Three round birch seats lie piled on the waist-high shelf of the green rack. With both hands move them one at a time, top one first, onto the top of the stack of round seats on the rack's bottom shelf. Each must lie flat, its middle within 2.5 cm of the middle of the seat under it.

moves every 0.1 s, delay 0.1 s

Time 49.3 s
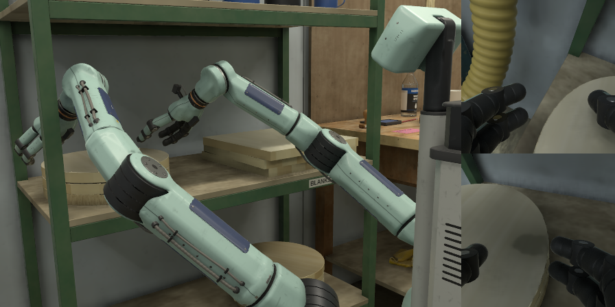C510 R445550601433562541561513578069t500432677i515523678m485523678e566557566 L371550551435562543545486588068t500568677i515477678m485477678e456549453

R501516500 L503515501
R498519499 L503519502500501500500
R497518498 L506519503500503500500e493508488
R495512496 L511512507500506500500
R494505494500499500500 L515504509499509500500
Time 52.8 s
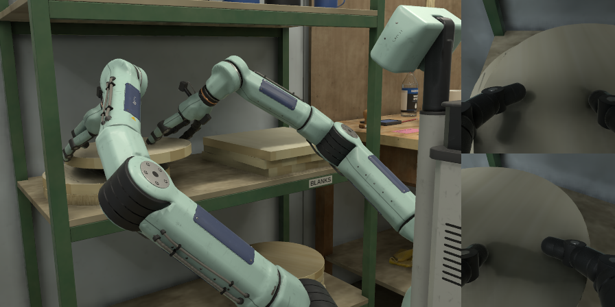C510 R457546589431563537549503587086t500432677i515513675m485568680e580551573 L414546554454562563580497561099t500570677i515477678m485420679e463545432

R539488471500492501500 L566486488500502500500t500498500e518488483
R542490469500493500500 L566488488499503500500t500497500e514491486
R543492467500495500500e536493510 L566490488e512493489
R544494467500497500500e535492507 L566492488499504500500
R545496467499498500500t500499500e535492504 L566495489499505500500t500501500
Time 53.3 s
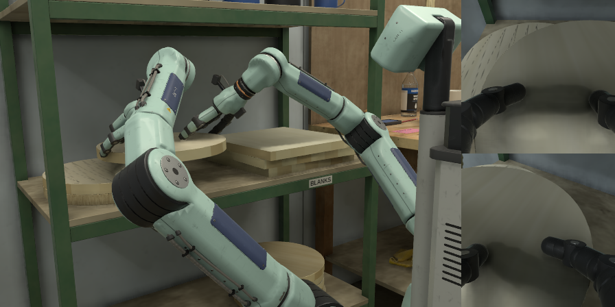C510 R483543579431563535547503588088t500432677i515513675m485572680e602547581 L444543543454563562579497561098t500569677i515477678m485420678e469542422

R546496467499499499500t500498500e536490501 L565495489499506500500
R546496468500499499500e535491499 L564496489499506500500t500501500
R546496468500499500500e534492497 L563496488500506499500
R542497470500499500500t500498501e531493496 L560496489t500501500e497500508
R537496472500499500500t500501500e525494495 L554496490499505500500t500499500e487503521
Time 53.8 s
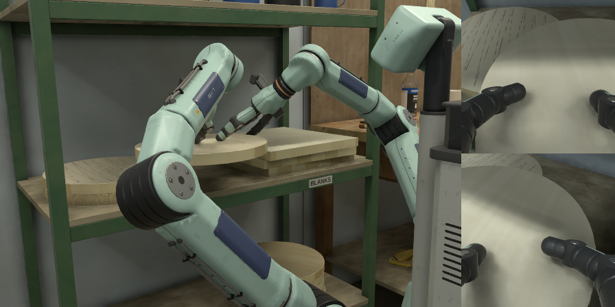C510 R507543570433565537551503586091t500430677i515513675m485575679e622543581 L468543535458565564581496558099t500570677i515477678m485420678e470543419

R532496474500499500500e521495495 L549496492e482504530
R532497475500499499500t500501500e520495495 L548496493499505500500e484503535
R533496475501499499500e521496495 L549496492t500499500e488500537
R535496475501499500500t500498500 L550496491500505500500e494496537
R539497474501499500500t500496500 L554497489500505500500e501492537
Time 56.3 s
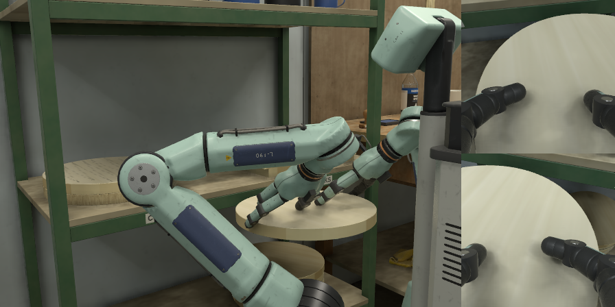C510 R567582546445569547568504574091t500432677i515512675m485580678e643555591 L526582516471568567590496544094t500564678i515477678m485418678e459548465

R492512495t500497501e494513498 L507513506e505513505
R492519496t500493500e494519498 L507519506e505518505
R493520495e494519499 L508520506e505517505
R493519495e494518498 L508519506e506516504
R492516495t500505499e495517498 L507517505e505517502
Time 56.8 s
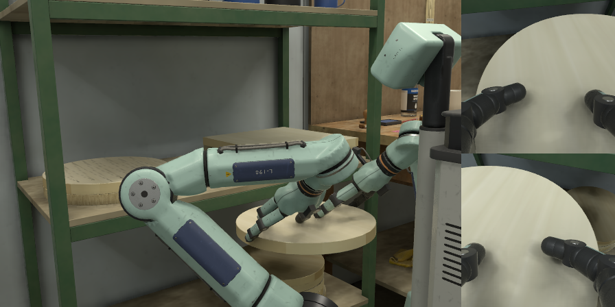C510 R567593546445569547568504573097t500427677i515512675m485580678e642566591 L526593516471568567590496544095t500565678i515477678m485418678e459559467

R492511496t500507498e497516496 L507512506e505516500
R493504495t500508498e498510495 L507505506e506509499
R493497495t500503498
Rt500498500
Rt500494501
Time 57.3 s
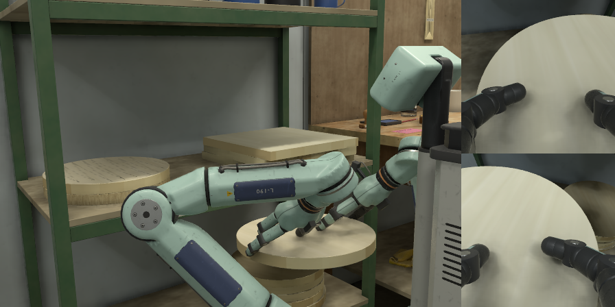C510 R567599546445569547568504574090t500434675i515512675m485580678e643572591 L526598516471568567590496544095t500565678i515477678m485418678e459565466

Rt500497502
Rt500499502
R491494497t500500503 L506495508
R488494504t500499502 L503495514
R484495512502498501500t500498501 L498496523501504502500
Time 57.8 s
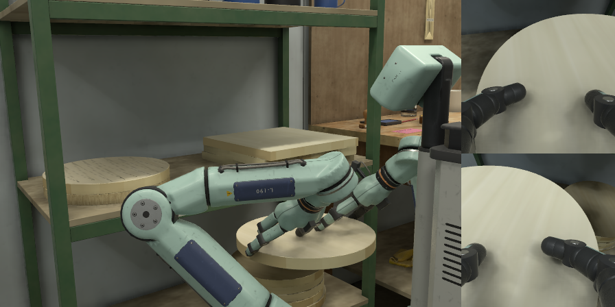C510 R566599547445569547568504574095t500429679i515512675m485580678e643573591 L525599517471568567590496544095t500565678i515477678m485418678e458566466

R479496521502499501500t500497499 L493496534
R475497529502499501500t500497497 L488497542501505502500
R472499536502499501500t500498495 L484499549
R470501539502499501500 L483502552501505502500
R472507540502499501500t500505501e501520512 L485508553501506502500
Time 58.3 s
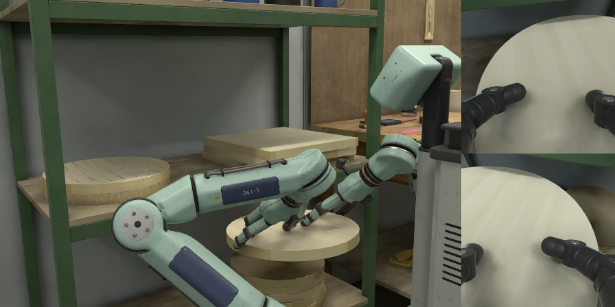C510 R558601562446569548569504572097t500427675i515512675m485580678e648581596 L516600534472569567591496542095t500565678i515477678m485418678e451575466

R477514539e502526514 L489516551502506502500e490522521
R482523537503498502500e505532515 L495524548502506502500e492524525
R486530533 L500531544502507502500e494524526
R490536530503496502500t500499501 L504536541502507503500e495524527
R492538527t500497501 L507538538503507502500t500505498
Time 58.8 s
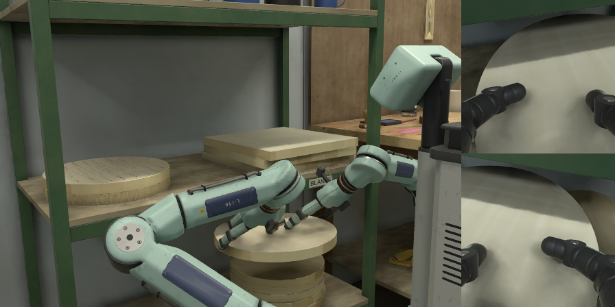C510 R551614584447569549570504571093t500431677i515512675m485580678e654599603 L509614556476568569593496537096t500566678i515477678m485418678e446588476

R494540526503496502500t500495501 L509540536503507502500t500509496
R494539525503495502500t500499500 L508539536502507502500t500513495
R494540526t500501499 L509539537502507502500t500508498
R494540526502495501500t500503498 L509538538503507502500t500499501e499532526
R494538527t500503498 L510536539503507501500t500493502
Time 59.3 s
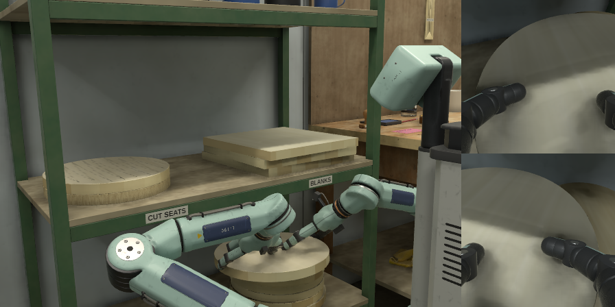C510 R552637600444567549568504573095t500429677i515512675m485579678e666623604 L508638572479567571595497531108t500578674i515477678m485418678e443603486

R495535529503496502500 L511533541503508501500t500489503
R496529531t500501500e513542493 L511528544503508501500t500489503
R498524533502497502500t500501501 L513523546503508501500t500489504
R498517534502498502500 L514516548503507501500
R499512535502499501500 L515511549502507502500t500499502
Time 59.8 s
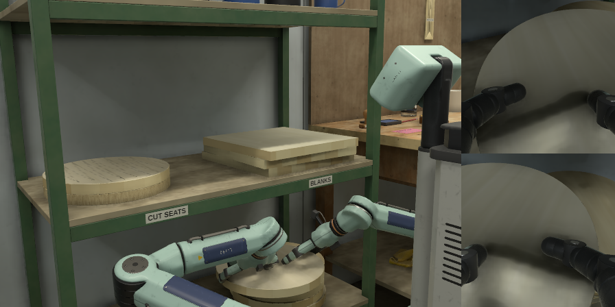C510 R554655619443566549568504573091t500431676i515512675m485578679e675643599 L509655592484566573597496525095t500566678i515477678m485418678e445618497

R499506535502499501500 L516505550502508502500t500506499e516506528
R500502535502499501500 L517501550502508501500t500512497e517501527
R500499534502499501500 L518497550503508501500t500502497e519502528
R499498533502499501500 L519496550503508502500t500501496e520506529
R499498533502500501500 L519497549502508502500t500498497
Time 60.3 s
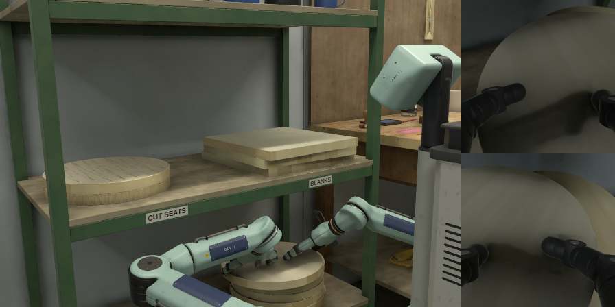C510 R558659641445565552571504570090t500432677i515512675m485576679e678648597 L511660616488565575598496520100t500572676i515477678m485420678e452622509

R499497534503500501500 L520495549503508501500e522500527
R499497534502499501500 L520495549503508501500t500499501e523497526
R498499531502499501500 L520496546503507501500t500498502e523501525
R496504524502499501500 L519502538502507500500t500494504
R493509516 L518507528t500492504
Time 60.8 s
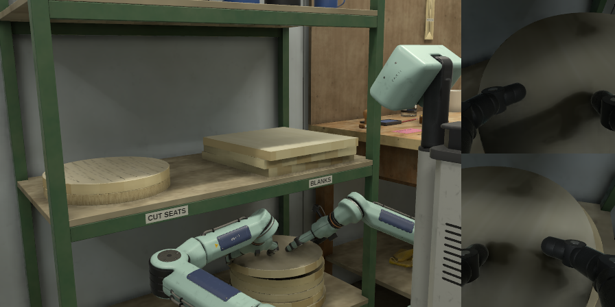C510 R563661661448565556575503566089t500432677i515512675m485574679e677650597 L513661639491565575599497514098t500570676i515477678m485422679e462623521

R490511506 L517509516503505501500t500493504
R489511498e495516499 L517509508t500498503
R488510493 L515510504t500504500
R488513493t500498500 L515514504t500509497
R487513493t500495501 L516514504t500512495
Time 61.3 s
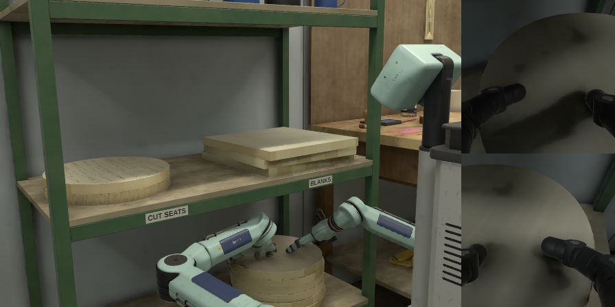C510 R564665666448563558576503565089t500431676i515512675m485573679e677655596 L514665644493563577599496512094t500567679i515477678m485424679e462627522

Lt500510495
hold
Rt500494500
R486513492499497499500t500493499
R489513496499499499500 L512512503
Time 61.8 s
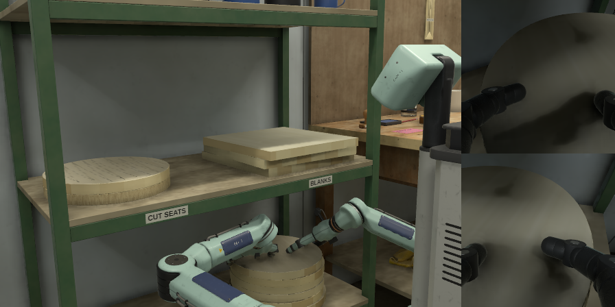C510 R565665666447562558576503565090t500429678i515512675m485571679e678656595 L513666644491563577599498514101t500574674i515477678m485425679e463627522

R493512502499502499500 L505511502499505499500
R497512507498505500500 L498511502499504498500
R501511510496507502500t500512501 L493510502499503496500t500486505
R504509512496508503500t500520502 L490509502499501494500t500485505
R506508513496509503500t500524502e501491502 L488508502500500494500t500485505
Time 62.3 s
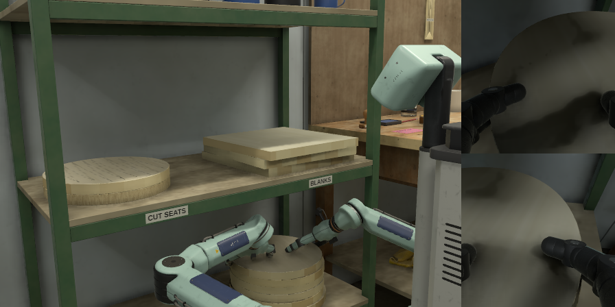C510 R568666670452563562582505558086t500424676i515512675m485551681e677655596 L509666643492563577599496514094t500576675i515477678m485443681e460628519

R508507513497510503500t500524501 L486508502500499495500t500484504
R509506513497510503500t500517501e501489502 L485507502500499495500t500486503
R512506513497510502500t500506502e503487501 L483506500500499496500t500490502
R516504513498511501500e507479500 L480505497500499497500
R517499512500510500500t500485499m500489497e507475500 L480499496499499499500t500505497
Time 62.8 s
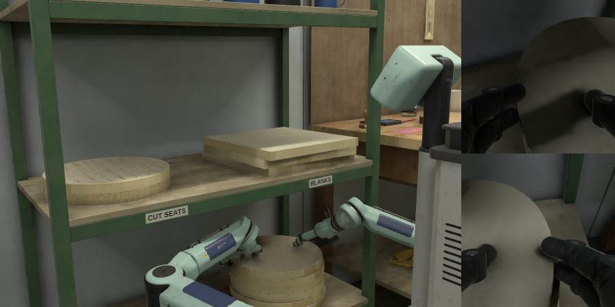C510 R574667677459563566590514542054t500440678i515512675m485521677e680649596 L500667643495563578598487517065t500564679i515477678m485474678e455632514

R516492510500508499500t500478496e505473501 L482492495t500510495m500508498
R511484506500505499500t500478495e501479502 L488484496t500511495
R505480503t500498499 L495481498t500504498
R501486501500501499500t500509501m500499499 L499486500t500498501
R500494500t500512502 L500494500t500496502
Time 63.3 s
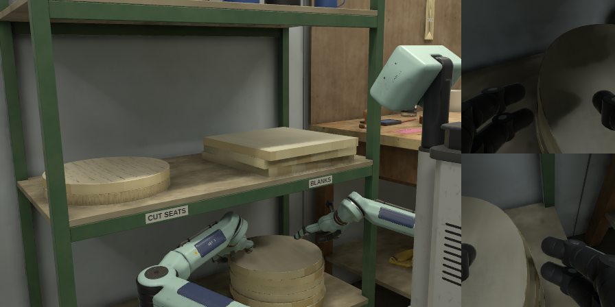C510 R580660680466564569593514533066t500425675i515512675m485513675e681639596 L494660641495563577598487517068t500572675i515477678m485485676e453627511

hold
hold
Lt500499500
R499500498 L499500497
R497499491501499500500 L498500489501499500500
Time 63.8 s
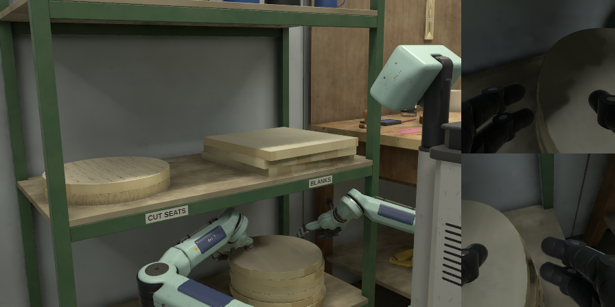C510 R580660680467564570594513533059t500431676i515512675m485513674e681639596 L494660641495564577598487517065t500568676i515477678m485485676e453627511

R494499482501498500500 L497499479501498500500e489501485
R491498472501498501500 L497498467501497500500e484500477
R488498465501497501500 L496498457501497500500e480497469
R486496460501496500500 L495497451501497500500e480495466
R485498458501496500500 L494497449501496500500
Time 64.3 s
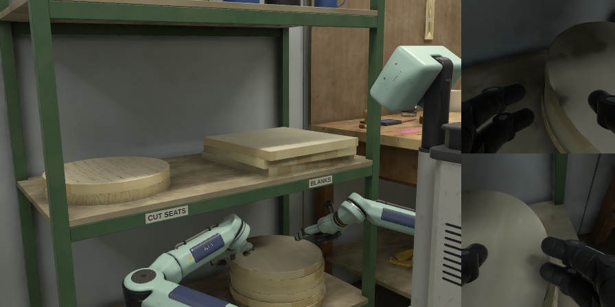C510 R574659663462562569592513538059t500431676i515512675m485513674e684638595 L492659620491561578597486522064t500568676i515477678m485485676e444626498

R485497457501496501500 L495497448501496500500
R485497457501496501500 L495498447501496500500
R485496456501496501500 L495497447501496500500
R485494456500496500500 L495494448500496500500
R487490457500496500500 L497490449500495500500
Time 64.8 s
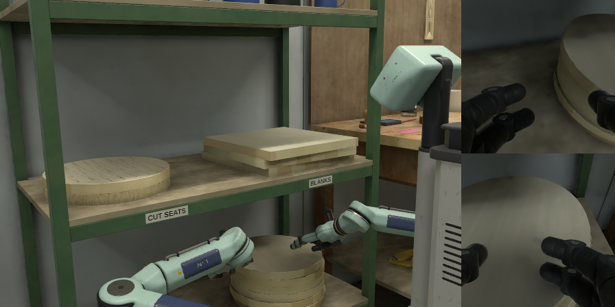C510 R567657642457560568589514544059t500431676i515512675m485513674e683634595 L489657595485559579595486528064t500568676i515477678m485485676e436622478

R488484457500496500500 L499484451500494501500
R489478458500496500500 L501477455499494501500
R490471460499496499500 L503471458498494500500
R493465462499497499500 L506465462498493500500e505465485
R495461464499497499500 L508461466498493500500
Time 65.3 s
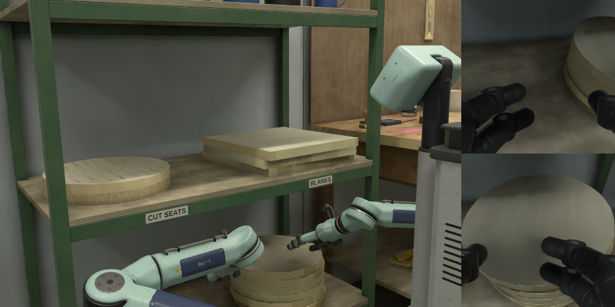C510 R562644620453559565586513550059t500431676i515512675m485513674e679621597 L490644571477560577591486538064t500568676i515477678m485485676e436607464

R496459465498497498500e485467503 L509459469498492500500
R495458466498497498500e483465502 L509458471498492500500
R495457467498497498500e483462499 L509457471498493500500
R495457467e483461497 L508456471498493500500
R493457467499498499500 L506456471497493500500
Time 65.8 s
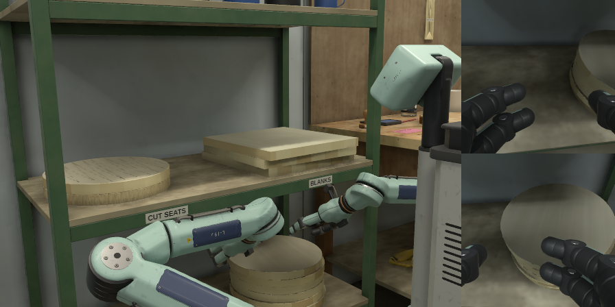C510 R559621600452562562584512553059t500431676i515512675m485513674e671602597 L495620554466562571585488551064t500568676i515477678m485485676e443588458

R490456467499497499500 L502456472498493500500
R485456468 L495457473498493499500
R480458470499499499500 L489457474498494499500
R476459472499499499500 L483458476499495500500
R472460473499499499500 L477459479499495500500
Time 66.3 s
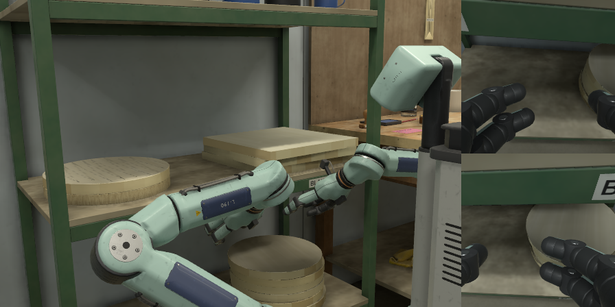C510 R551601586451564560582511556059t500431676i515512675m485513674e657580592 L491601541460564566580489559064t500568676i515477678m485485676e448577445

R469461475e463461484 L472461481499495500500
R467462477500500500500e463463481 L469461481499496500500
R466463478e465465478 L467462482500496501500
R466463477500500500500e466467475 L467463482500496501500
R466463477500500500500e469467470 L467463482500496501500
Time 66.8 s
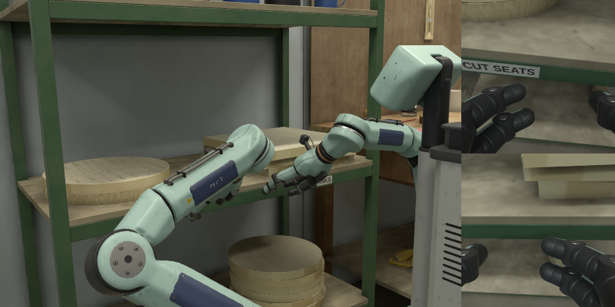C510 R534581573452565559583510555059t500431676i515512675m485513674e638559581 L475581531456565562575489565064t500568676i515477678m485485676e452576429

R468464478e477466462 L469464483500496501500
R472469481e486469461 L473469485500496501500
R477474484e489475464 L477474488500497501500e506496492
R478476486e487481470 L478476489500497500500e499501502
R476476489 L476476491500497500500e499500503
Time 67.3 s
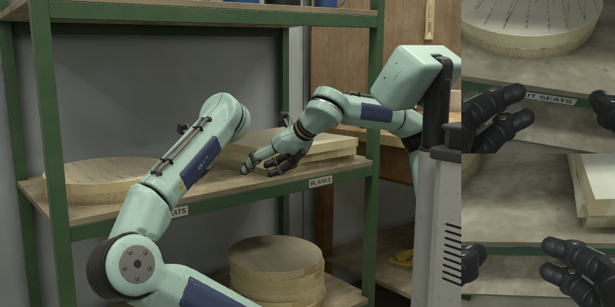C510 R520565563453565560583510554059t500431676i515512675m485513674e629544561 L461565523452565559572490569064t500568676i515477678m485485676e455574423

R474477491 L473476492500497501500e504496498
R471479496501497501500 L468478496501496501500
R467480507501494502500 L460481503502495501500
R465486520501492502500 L454486512502494501500
R466493531501490503500 L451492520502494502500
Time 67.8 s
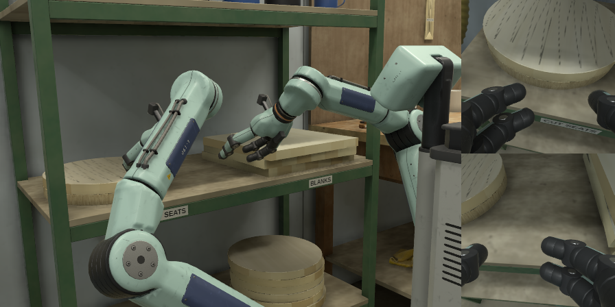C510 R502554566447564556578511562059t500431676i515512675m485513674e615544559 L439554524447564556566489575064t500568676i515477678m485485676e456572424

R468497536502489504500e490518527 L452496524503495502500
R469499538502489504500e490520529 L453499525503495502500
R468500536501490503500e486520526 L453501524503495502500
R468501533501492503500e483518520 L453501523503495502500
R467502530501493503500e479518516 L453502521503495502500
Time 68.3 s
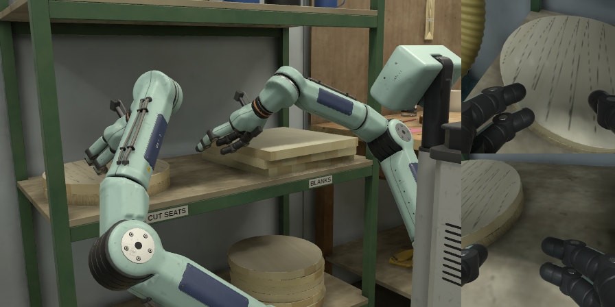C510 R487554582436561548567513573059t500431676i515512675m485513674e607553571 L416553535442561554560487579064t500568676i515477678m485485676e453573433

R466502527501495503500 L454503519503496501500
R465502524500496502500 L455503518502496501500e491508523
R464503521 L456503517501496501500e493507525
R463504519 L457504517501495501500
R462504517 L456505516501495501500
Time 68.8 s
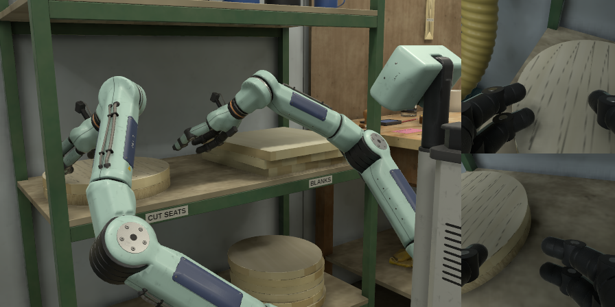C510 R468555594433560544562514577059t500431676i515512675m485513674e590561572 L392555543437560550553486584064t500568676i515477678m485485676e450575446

R463503516 L457504515501496501500
R464503515 L459503514501496501500
R467503514 L463503513501497501500
R475502510 L471503510500497502500
R484501507 L481502507
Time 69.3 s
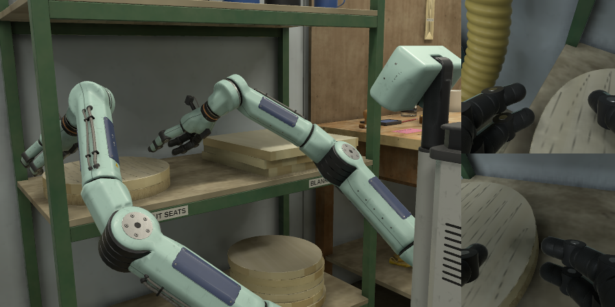C510 R451557601432560543562514577059t500431676i515512675m485513674e570566562 L372557549434559546548486587064t500568676i515477678m485485676e450576460

R493499503 L492500504501499501500
R498499501501500501500
R500499500
hold
hold
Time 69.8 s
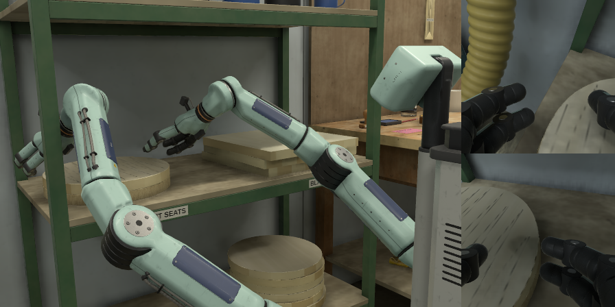C510 R449557602432559544562514577059t500431676i515512675m485513674e568567561 L370557550433558546547486587064t500568676i515477678m485485676e450576462

R501505499 L501506500e495506498
R501513499 L502513500e491511493
R499518499 L503519501500501500500
R498519498e507508517 L507518503500502500500
R495513496500499500500e500508509 L513512506500506500500
